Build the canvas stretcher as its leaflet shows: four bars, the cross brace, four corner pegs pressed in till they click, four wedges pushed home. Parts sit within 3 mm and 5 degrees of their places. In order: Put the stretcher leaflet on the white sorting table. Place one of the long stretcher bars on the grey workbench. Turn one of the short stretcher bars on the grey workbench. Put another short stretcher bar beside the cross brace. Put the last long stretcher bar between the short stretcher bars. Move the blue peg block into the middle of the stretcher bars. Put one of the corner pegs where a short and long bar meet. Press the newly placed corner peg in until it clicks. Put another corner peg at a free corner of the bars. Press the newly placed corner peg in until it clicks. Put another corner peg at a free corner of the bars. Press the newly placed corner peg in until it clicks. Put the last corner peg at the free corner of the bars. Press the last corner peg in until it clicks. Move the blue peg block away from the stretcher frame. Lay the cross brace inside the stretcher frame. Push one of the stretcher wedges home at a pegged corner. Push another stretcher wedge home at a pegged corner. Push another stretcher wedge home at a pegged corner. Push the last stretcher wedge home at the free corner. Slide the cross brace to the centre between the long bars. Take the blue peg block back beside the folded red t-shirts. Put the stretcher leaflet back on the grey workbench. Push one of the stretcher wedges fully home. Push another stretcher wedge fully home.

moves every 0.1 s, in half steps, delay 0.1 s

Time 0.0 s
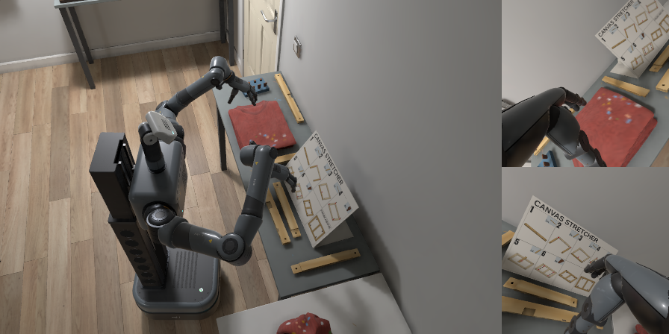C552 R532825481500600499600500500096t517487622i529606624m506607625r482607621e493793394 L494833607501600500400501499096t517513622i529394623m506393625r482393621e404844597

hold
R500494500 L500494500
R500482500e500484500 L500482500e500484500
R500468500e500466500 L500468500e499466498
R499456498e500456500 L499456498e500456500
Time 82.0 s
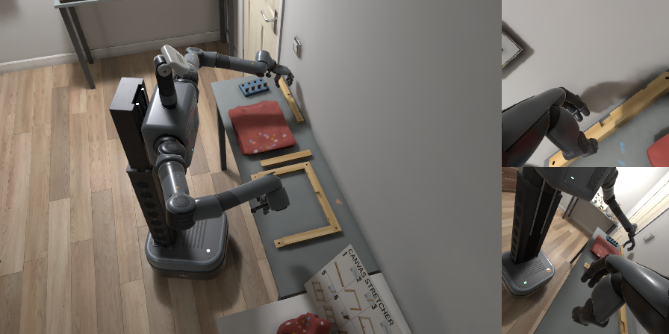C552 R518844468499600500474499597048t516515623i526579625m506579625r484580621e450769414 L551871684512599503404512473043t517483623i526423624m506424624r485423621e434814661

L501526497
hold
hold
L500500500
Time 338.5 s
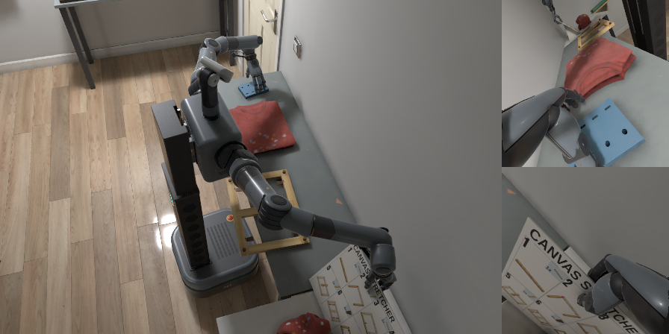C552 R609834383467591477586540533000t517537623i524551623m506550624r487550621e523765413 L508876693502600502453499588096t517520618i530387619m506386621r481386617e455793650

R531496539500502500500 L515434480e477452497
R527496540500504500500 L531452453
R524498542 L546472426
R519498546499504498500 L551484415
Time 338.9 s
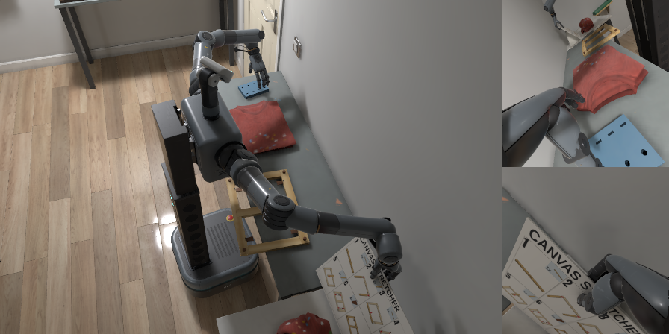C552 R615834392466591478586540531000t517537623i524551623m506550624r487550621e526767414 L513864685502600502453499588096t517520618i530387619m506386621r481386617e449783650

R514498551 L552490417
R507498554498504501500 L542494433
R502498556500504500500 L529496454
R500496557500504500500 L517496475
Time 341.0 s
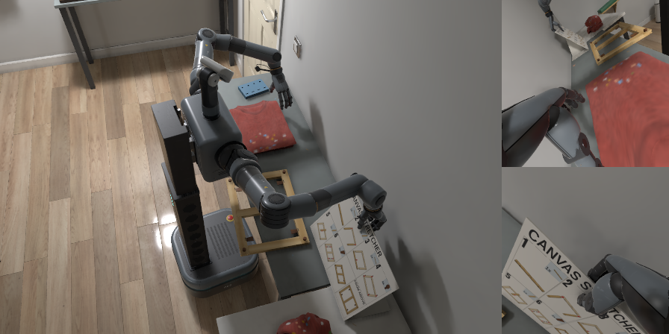C552 R611834441465591480588540525000t517537623i524551623m506550624r487550621e523764413 L542860641502600501453499588096t517520618i530387619m506386621r481386617e452780650

R480498571 L532496417499496498500
R480498571500502500500 L530496416499496498500e522496499
R480498571 L527496420497496499500
R480500571 L523496430497496499500
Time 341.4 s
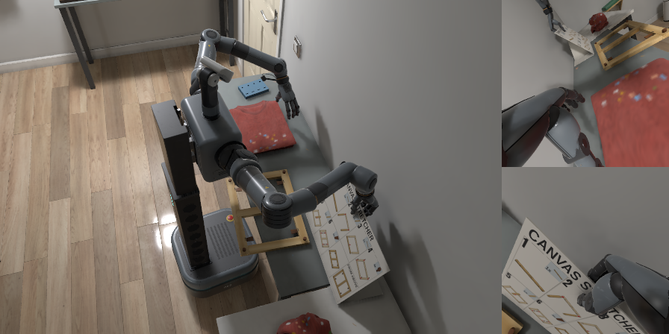C552 R607833457465591480588539525000t517537623i524551623m506550624r487550621e525765414 L549860623502600501450500587096t517520618i530387619m506386621r481386617e457780650

R481498570 L516498449
R480498571 L508498470500498500500
R480498571 L502500490
R480498571e532508516
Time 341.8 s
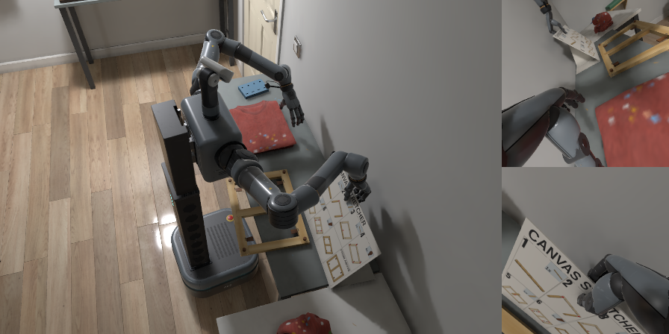C552 R602833473465591480588540525000t517537623i524551623m506550624r487550621e530768415 L553859611502600501448500586096t517520618i530387619m506386621r481386617e461781649

R480498571
R480496573499502498500 L500500500
R480500571i499490495r500496498
R482498567
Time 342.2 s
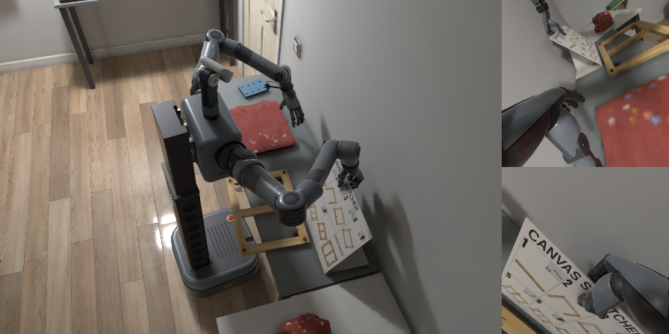C552 R598833488465591480589539524000t517537623i524551623m506550624r487550621e538770419 L554859610502600500448500586096t517520618i530387619m506386621r481386617e461781649

R484498560
R484500551
R487500543
R489498538
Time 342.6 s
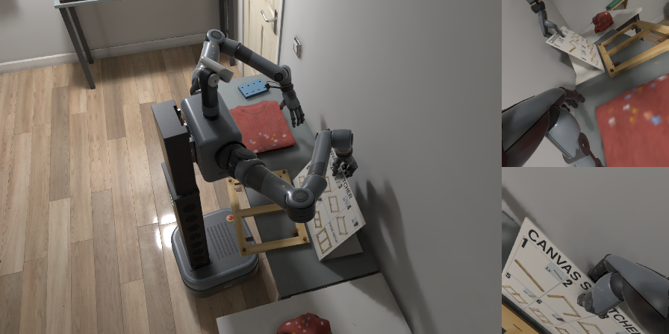C552 R594833502465592480589539524000t517537623i524551623m506550624r487550621e545774425 L554859610502600500448501586096t517520618i530387619m506386621r481386617e461781649

R490498535
R492500535
R491500533500502500500
R492498530
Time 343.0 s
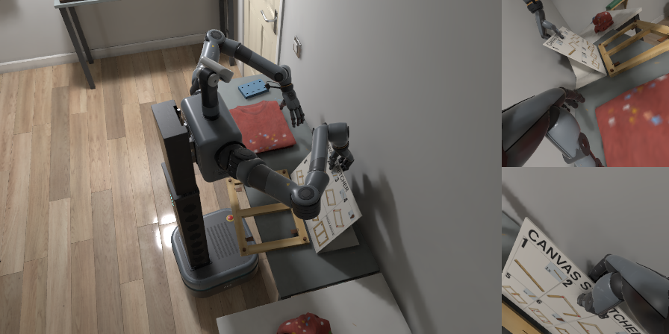C552 R592833510465592480589539524000t517537623i524551623m506550624r487550621e550776429 L554859610502600500448500586096t517520618i530387619m506386621r481386617e461781649

R493498527
R497498517
R498500505
hold
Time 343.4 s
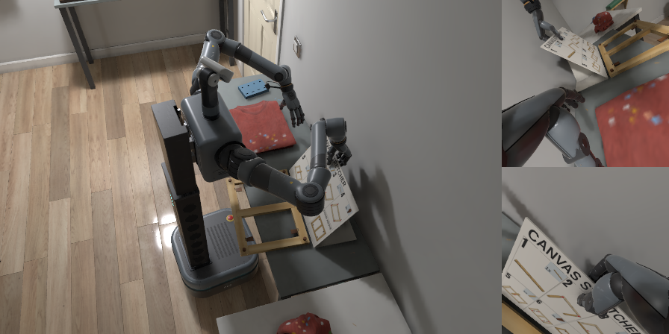C552 R591833516465592481589539523000t517537623i524551623m506550624r487550621e554777433 L554859610502600500448501586096t517520618i530387619m506386621r481386617e461781649

hold
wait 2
R500502500
R503506501
R504506500
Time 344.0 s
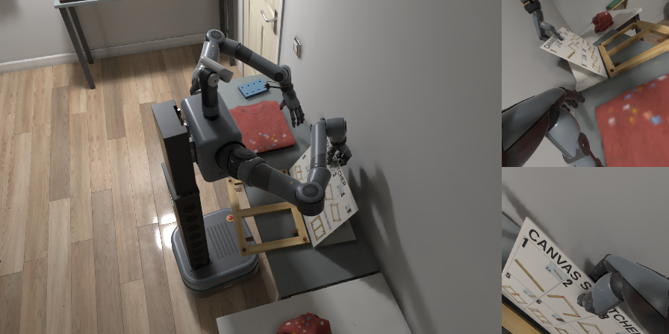C552 R591834516465592481589539523000t517537623i524551623m506550624r487550621e554777433 L554859610502600500448501586096t517520618i530387619m506386621r481386617e461781649

R504506500
R505506502
R505506502
hold
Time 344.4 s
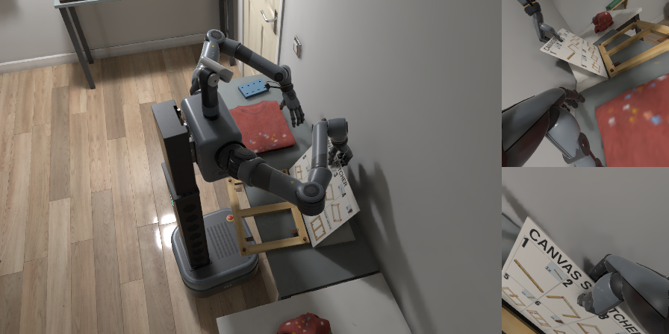C552 R593835516464591481589539523000t517537623i524551623m506550624r487550621e554778433 L554859610502600500448501586096t517520618i530387619m506386621r481386617e461781649

hold
R499502498
hold
R499502498500500500500t502515495i499493497m500494497r500497499
Rt501505499i500497499m500498499r500499500
Rt500499500i500501500m500501500r500501500
Rt500499500i500501500r500501500
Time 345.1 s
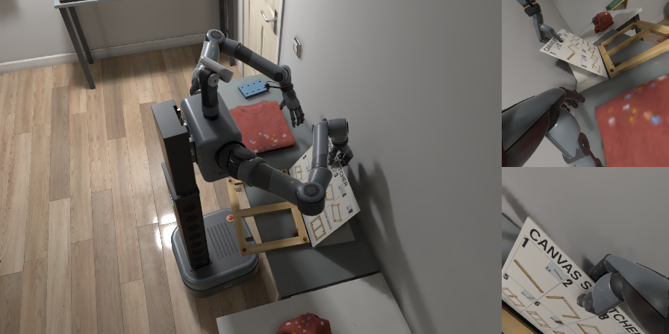C552 R593835516464591481589539524000t517536623i524551623m506551624r487550621e554778434 L554859610502600500448501586096t517520618i530387619m506386621r481386617e461781649

Rt500499500i500502500m500502500r500502500
Rt500498500i500502500m500503500r500503500
Rt500495500i501506500m500507500r499507500
Rt500489500i501513501m500514500r499512500
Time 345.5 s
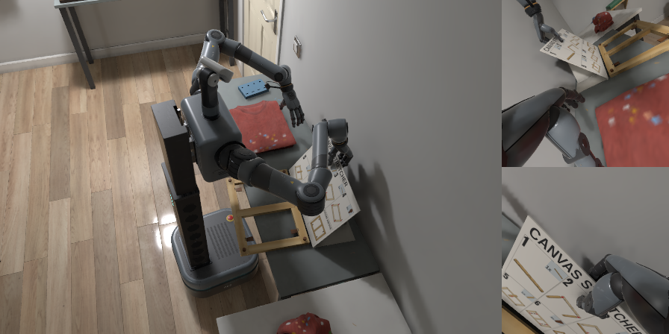C552 R593835516464591481589540523004t517533623i524554623m506554624r487553621e554778433 L554859610502600500448501586096t517520618i530387619m506386621r481386617e461781649

Rt500489500i501515501m500515500r499516500
Rt500494500i501511501m500511500
Rt500498500r499507500
hold
